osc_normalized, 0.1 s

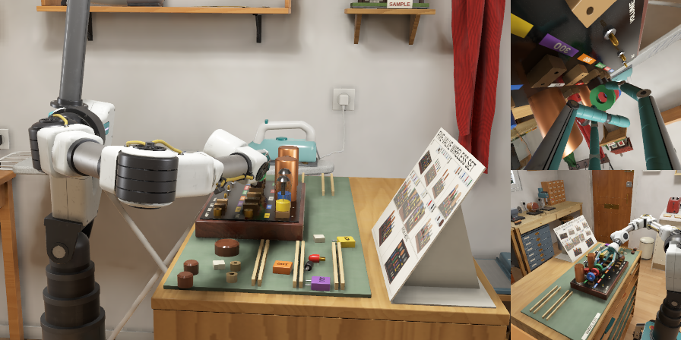R 471 119 107, 18 89 -42, -39 45 80, 63, tips 0 54 154, 27 12 204, -29 13 205. Base. Camera 610 -1574 527, -8 97 -23, 100 9 1

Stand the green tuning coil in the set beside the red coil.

[0.000, 0.000, 0.000, 0.000, 0.000, 0.000, 0.29, 0.000, 0.000, 0.000, 0.241, 0.092, 0.030, -0.239, 0.082, 0.032, 0.000, 0.000, 0.000]
